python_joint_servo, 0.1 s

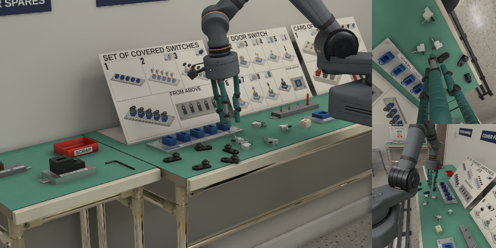R joints -30 -28 31 106 -17 60 125, 368 350 88, -7 -12 -99, -99 -13 8, 35. Torso joints 719. Base. Camera -892 1603 601, 73 -63 -28, -66 -75 -2
arm.servo_j([-0.520, -0.493, 0.537, 1.846, -0.293, 1.052, 2.178])
arm.gripper.move(0.035)
torso.move(0.719)
base.move(0.000, 0.000, 0.000)

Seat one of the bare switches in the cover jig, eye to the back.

arm.servo_j([-0.556, -0.425, 0.575, 1.812, -0.324, 1.082, 2.526])
arm.gripper.move(0.016)
